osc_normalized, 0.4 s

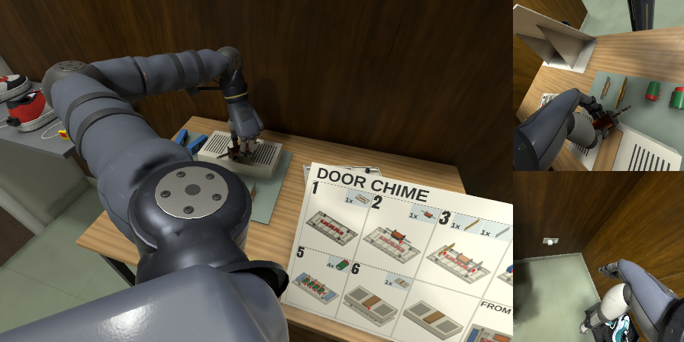R 631 -227 1122, 0 0 -100, 100 0 0, 96, tips 15 -12 123, 21 106 124, 4 106 125, -13 107 122, -28 104 102. L 227 593 887, -6 23 -97, -22 95 24, 20, tips 15 -27 124, 24 -62 125, 6 -63 125, -10 -42 56, -22 -42 51. Head 69 45. Camera 79 76 1333, 25 66 -71, 93 -36 0

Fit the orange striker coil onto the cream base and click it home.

[-0.002, -0.004, -0.001, 0.000, 0.000, 0.000, -1.00, 0.000, 0.000, 0.000, 0.000, 0.000, 0.000, 0.000, 0.000, 0.000, 0.000, 0.000, 0.000, 0.000, 0.000, 0.000, 0.386, -0.132, -0.003, -0.001, -0.001, 0.799, 0.89, 0.000, 0.000, 0.000, 0.000, 0.000, 0.000, 0.000, 0.000, 0.000, 0.000, 0.000, 0.000, 0.000, 0.000, 0.000, 0.000, 0.000]
